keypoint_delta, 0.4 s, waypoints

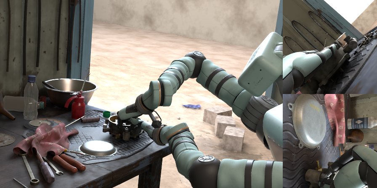R -2 490 1443, 5 82 58, -100 0 9, 0, tips 15 31 103, 13 50 105, 5 38 53. L 39 536 1469, -41 78 47, 52 62 -58, 20, tips 58 -74 73, 26 -103 96, 4 -110 101. Camera 545, 2 25 97, 100 -9 0

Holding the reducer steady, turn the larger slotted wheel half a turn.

R512502500471500502480500496t499522490i505473486m500500500 L497509506498498499513518483t500500500i498534509m500501501
